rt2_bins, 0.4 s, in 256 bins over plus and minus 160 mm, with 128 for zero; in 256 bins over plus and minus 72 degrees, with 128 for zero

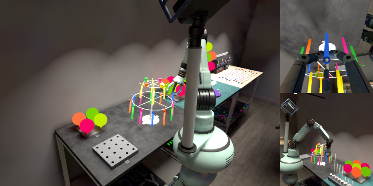R 347 -269 981, 12 37 -92, -68 70 19, 43, tips 0 -13 147, 13 8 147, -52 30 147. Base. Camera -385 866 1579, 63 -65 -42, -70 -71 4

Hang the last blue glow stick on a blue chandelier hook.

0 129 132 113 128 128 128 205 128 128 128 128 128 128 128 128 128 128 128 128
